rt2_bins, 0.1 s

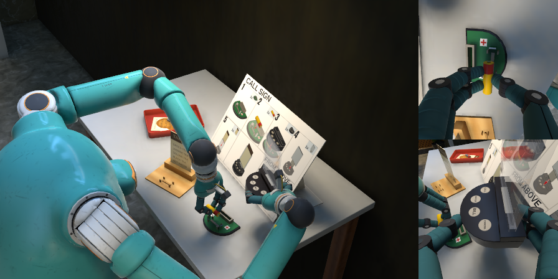R 504 -188 157, 25 83 -49, 96 -29 -1, 71, tips 0 -44 145, 12 44 147, -12 45 147. L 393 -96 69, 17 2 -99, -98 -14 -17, 7, tips 0 12 145, 12 -13 146, -12 -12 146. Base. Camera -204 -968 1134, 44 66 -61, 84 -54 2

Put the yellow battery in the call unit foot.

0 128 128 128 128 128 128 141 128 128 128 128 128 128 128 128 128 128 126 122 129 129 127 255 128 128 128 128 128 128 128 128 128 128 128 128
